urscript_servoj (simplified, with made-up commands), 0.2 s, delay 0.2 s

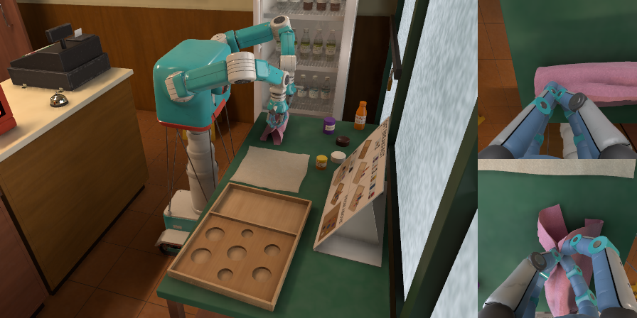R joints 114 47 -106 110 109 -63 -55, 417 -123 76, 0 -1 -100, -66 75 0, 0, tips 0 1 123, 14 0 118, 0 13 123, -9 0 119. L joints 106 38 -93 101 -76 73 32, 426 66 76, 0 0 -100, 67 -74 -1, 0, tips 0 2 125, 7 0 128, 0 -6 124, -11 0 125. Torso joints 348. Base. Camera 629 -1520 841, -22 80 -55, 97 25 -3
right: servoj([1.9896, 0.8219, -1.8476, 1.9201, 1.9020, -1.0971, -0.9625])
right: rq_move(255)
right: set_thumb([0.000, 0.001, 0.123])
right: set_index([0.014, 0.000, 0.118])
right: set_middle([0.000, 0.013, 0.123])
right: set_ring([-0.009, 0.000, 0.119])
left: servoj([1.8482, 0.6695, -1.6209, 1.7648, -1.3181, 1.2683, 0.5667])
left: rq_move(255)
left: set_thumb([0.000, 0.002, 0.125])
left: set_index([0.007, 0.000, 0.128])
left: set_middle([0.000, -0.006, 0.124])
left: set_ring([-0.011, 0.000, 0.125])
set_torso([0.348])
set_base([0.000, 0.000, 0.0000])

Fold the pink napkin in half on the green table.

right: servoj([1.8779, 0.7449, -1.8754, 1.7388, 1.8569, -1.0625, -1.0659])
right: set_thumb([0.000, 0.013, 0.115])
right: set_index([0.013, 0.000, 0.118])
right: set_middle([0.000, -0.005, 0.113])
right: set_ring([-0.002, 0.000, 0.116])
left: servoj([1.7573, 0.5858, -1.6585, 1.5675, -1.3642, 1.2336, 0.4425])
left: rq_move(254)
left: set_thumb([0.000, -0.014, 0.115])
left: set_index([-0.020, 0.000, 0.113])
left: set_middle([0.000, 0.013, 0.112])
left: set_ring([0.009, 0.000, 0.112])
